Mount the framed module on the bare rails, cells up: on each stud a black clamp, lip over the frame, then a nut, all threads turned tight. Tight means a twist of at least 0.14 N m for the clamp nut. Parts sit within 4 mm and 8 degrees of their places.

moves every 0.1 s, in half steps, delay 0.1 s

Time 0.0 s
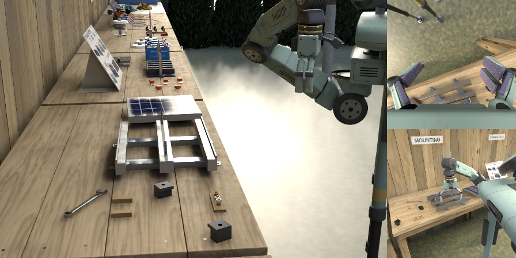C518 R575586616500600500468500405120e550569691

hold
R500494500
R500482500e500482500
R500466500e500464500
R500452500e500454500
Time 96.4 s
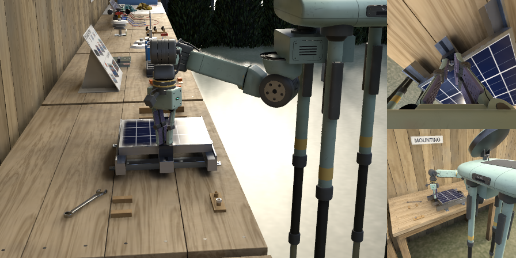C518 R476622614500600500416500554012e482579703

R500498500500614500500
R500498500500616500500
R500498500502616500500
R500500500502616500500e506482500
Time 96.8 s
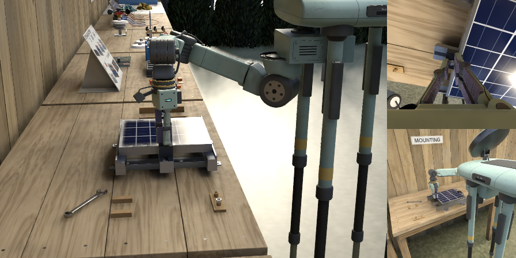C518 R476622614500600500478500598012e485571704

R502498500500616500500e502496500
R502498500500618498500e498504501
R504498499500616500500e500496498
R504498499500592500500
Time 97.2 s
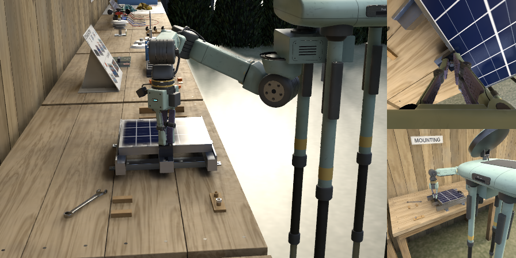C518 R475622614500600500557500582013e486568704

R502498499500546500500
hold
hold
R502498500500502500510
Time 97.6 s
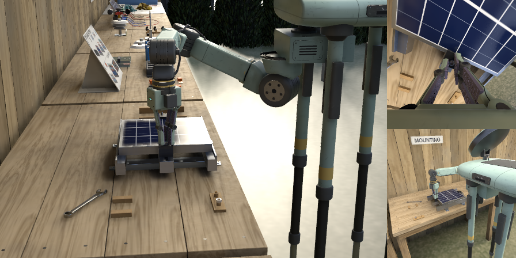C518 R476622614500600500585500552011e487566704

hold
hold
hold
hold
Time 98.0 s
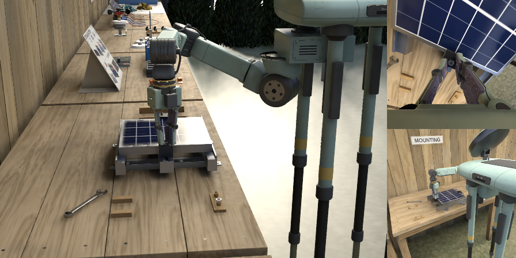C518 R476621614500600500586500551022e487566704

hold
hold
hold
R498502500
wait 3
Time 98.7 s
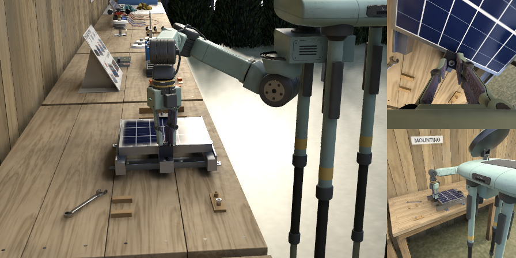C518 R476622614500600500586500551022e487566704

R500492500500498500500
R500484500500496500505
R503474497500484500500
R504472493500466500500
R505476489500442500500
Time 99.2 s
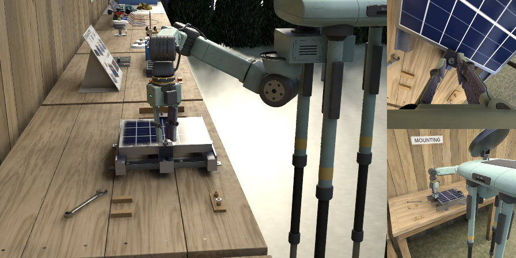C518 R476619614500600500583500556027e487565703

R508484486500420500500e484526483
R511492482500406500500e479536478
R511498480500398500500
R511502480500394500500
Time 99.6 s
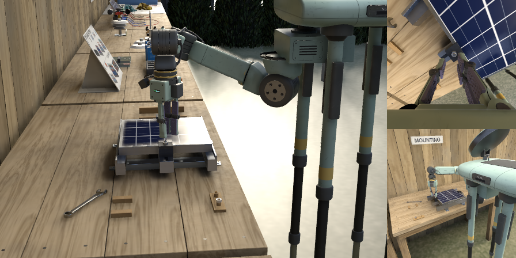C518 R478615611500600500542500591027e484570700

R509502482500392500500e489516479
R511500482500390500500e495502480
R511500482500394500500e495502480
R511500480500394500500e497494481
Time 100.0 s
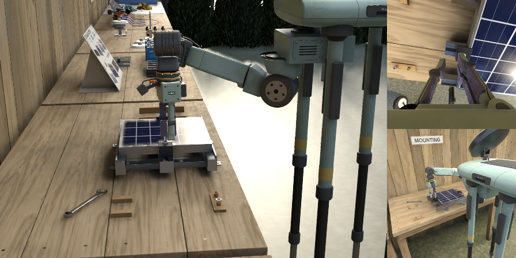C518 R480615607500600500465500594027e481573695

R509500480500392500500e495502480
R511500480500394500500e496500483
R511500482498394500500e498498483
R511500480498392500500e495506480
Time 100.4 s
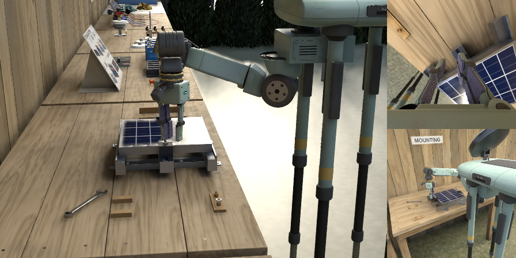C518 R482615603500600500409500542027e480574691

R511500480500390500500e497498481
R509500482500392500500e497500481
R511500482500392500500e495506478
R511500482500396500500e499498481
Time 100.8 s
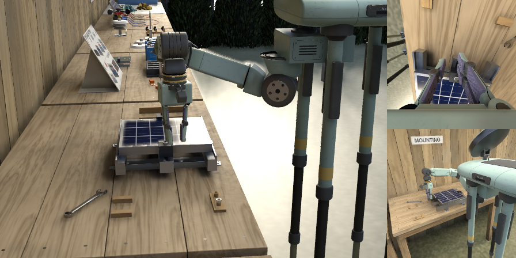C518 R484615599500600500407500463027e480573687

R512500478500394500500e497500479
R513502472500402500500e496502474
R517508467498410500500e499496471
R523514458500424500500e500496461
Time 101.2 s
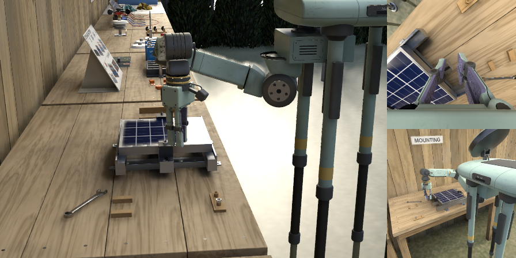C518 R487615594500600500457500410027e479574682

R529518452500442500500
R534526439500458500500
R537532429500470500500
R543536420500484500500
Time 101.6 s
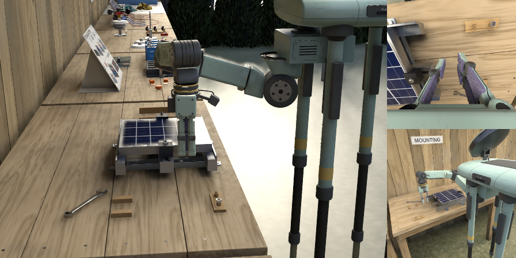C518 R493619583500600500502500400027e478575671

R549538415498494500500
R545536423
R538532431
R528522449
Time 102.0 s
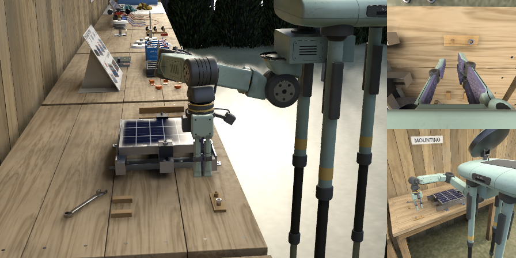C518 R502627566500600501510501401027e480578653

R516514469
R507506487
hold
hold
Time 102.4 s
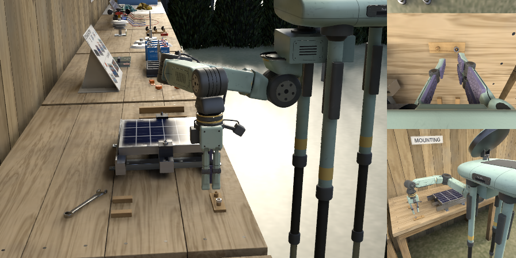C518 R506630559500600500510500400027e482579645

hold
R502504499500500500497
R507508498500498500500
R514516493500496500500
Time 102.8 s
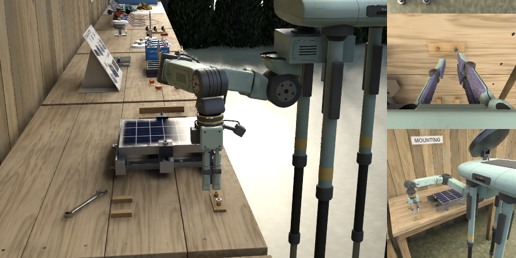C518 R507631558500600500510500400026e482579645

R519522490500496500500
R521526491500496500500
R518526492500496500500
R509522496
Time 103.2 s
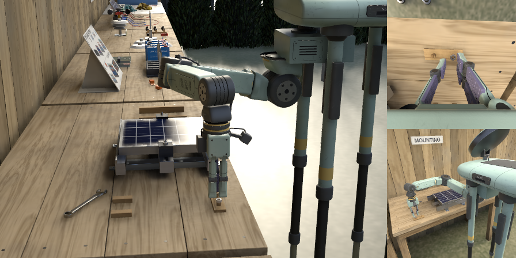C518 R510636557500600500513500401024e482581643

R504518499500498500500
R502512499
R500506498
R500502500
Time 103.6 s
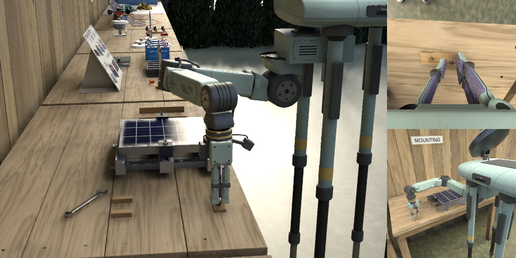C518 R511639556500600500514500401024e482583642

hold
R500500500500500500476
hold
hold
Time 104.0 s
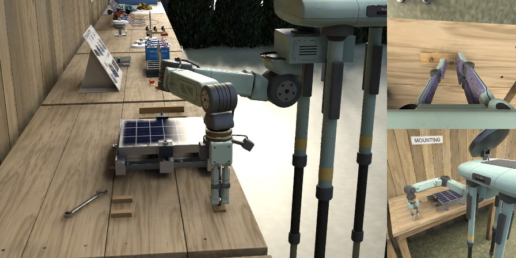C518 R511639556500600500514500401021e482583642

hold
hold
hold
hold
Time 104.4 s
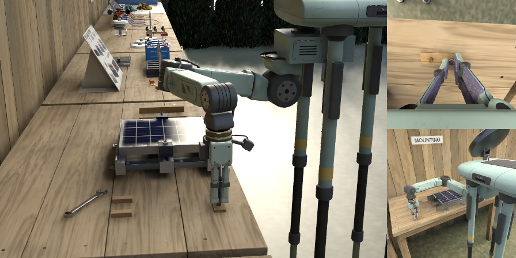C518 R511639556500600500514500401012e482583642

hold
hold
hold
R500492500
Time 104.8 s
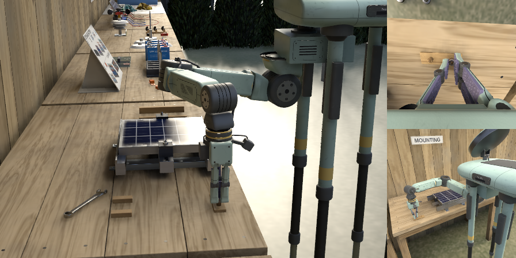C518 R511639556500600500514500401011e482583642

R500478500
R500456500
R499438504
R497428514
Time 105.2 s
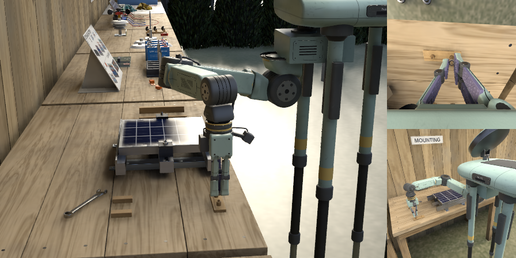C518 R511633556500600500514500401011e483581642

R491428529500502500500
R483438549
R476454570500504500500
R468472593500504500500
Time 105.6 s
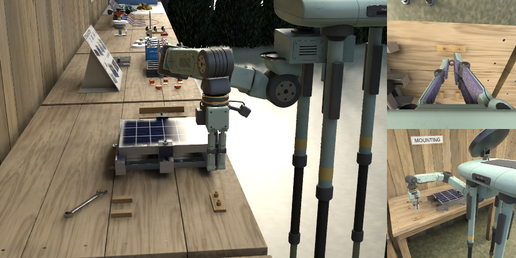C518 R509619564500600499513499401011e483574648

R463486610502504499500
R460494622502506499500
R459498626502506499500
R459498628502506500500e504506635
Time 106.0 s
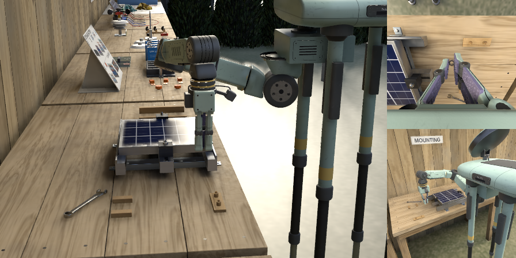C518 R501615588500600499509499400011e479573670

R459498628502506500500e522490638
R457498627502506499500e531496636
R457498627502506499500e538508632
R457500627502506499500e557496632
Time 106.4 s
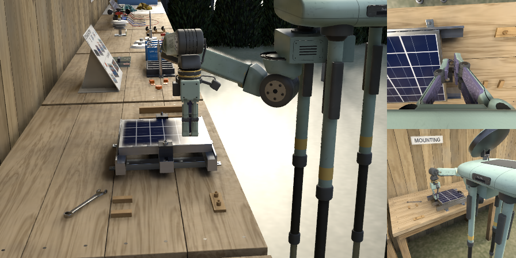C518 R492615616500600499505499400011e483574700

R459500628e566498622
R458498632502506500500e581492620
R457498627502506500500e584496606
R457498625502506500500e592490594
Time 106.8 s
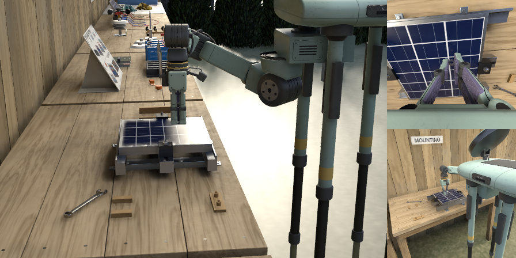C518 R484615643500600500500500400011e497574727

R457498627500506500500e592498584
R458496630500506500500e591498571
R460498624502504500500e585492555
R463502610502504500500e570496541
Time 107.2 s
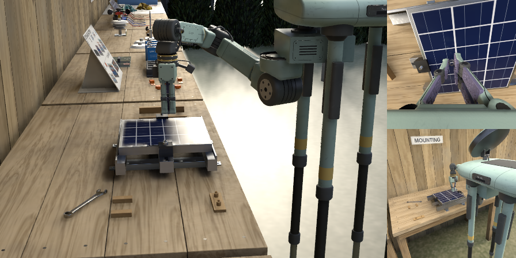C518 R475614670500600499496499400011e517573746

R469506589502504500500
R478510562
R485510542502502500500
R493510521
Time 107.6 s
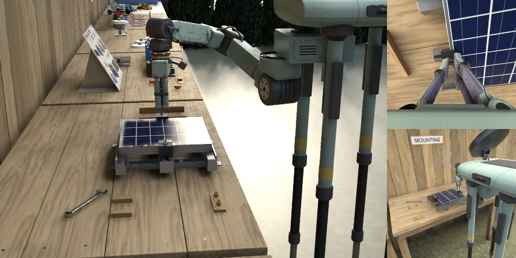C518 R469615688500600500494500400011e528575753

R497508505
hold
hold
hold
hold
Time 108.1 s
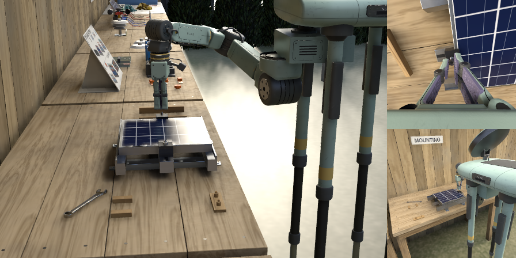C518 R469617689500600500494500400011e529576753

R500502500
R500506498500498500500
R500510498500496500500
R500512498500496500500e504498501
R500512500500496500500e508488500
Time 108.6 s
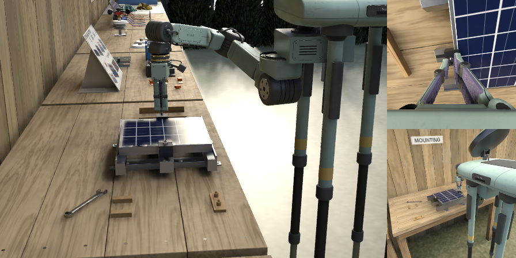C518 R469618689500600500496500400011e529577753

R502512500e510484501
R502510500e510484501
R500508500e506490500
hold
